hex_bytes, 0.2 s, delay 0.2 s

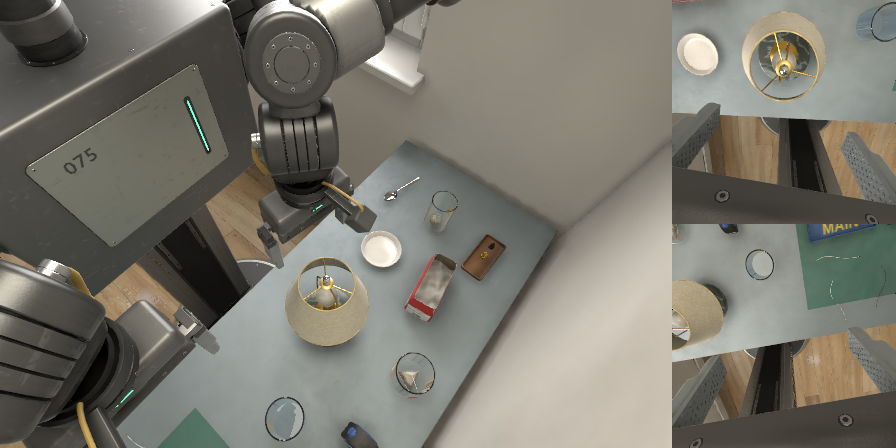R -170 401 41, 0 100 0, -63 0 -78, 110. L -33 477 261, 0 100 -1, -77 0 -63, 110. Base. Camera 840, 1 86 51, 100 -1 0

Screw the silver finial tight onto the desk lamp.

8008008008008008000007FC7FE7F4800800800000800800800
